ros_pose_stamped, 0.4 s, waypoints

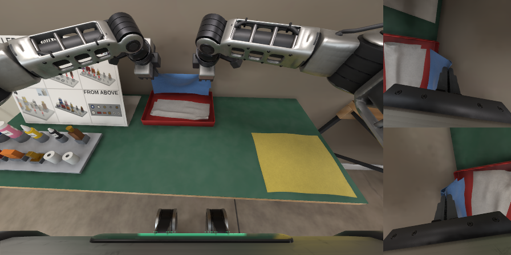R 589 -52 142, 61 -3 -79, -79 4 -61, 2. L 600 144 142, 61 -3 -79, 79 -5 61, 2. Base. Head 0 52. Camera 115 0 412, 62 0 -79, 0 -100 0
right_pose: {position: {x: 0.5889, y: -0.0515, z: 0.1421}, orientation: {x: -0.651, y: 0.687, z: -0.234, w: 0.222}}
right_gripper: {position: 0.0024}
left_pose: {position: {x: 0.5997, y: 0.1435, z: 0.1424}, orientation: {x: 0.688, y: 0.649, z: 0.224, w: 0.235}}
left_gripper: {position: 0.0022}
base: {forward: 0.0000, left: 0.0000, turn_left: 0.000}
head: {pan: 0.000, tilt: 0.907}

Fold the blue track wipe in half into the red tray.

right_pose: {position: {x: 0.5910, y: -0.0509, z: 0.1415}, orientation: {x: -0.651, y: 0.686, z: -0.235, w: 0.224}}
right_gripper: {position: 0.0016}
left_pose: {position: {x: 0.6018, y: 0.1440, z: 0.1415}, orientation: {x: 0.688, y: 0.648, z: 0.226, w: 0.236}}
left_gripper: {position: 0.0015}
base: {forward: 0.0001, left: 0.0000, turn_left: 0.000}
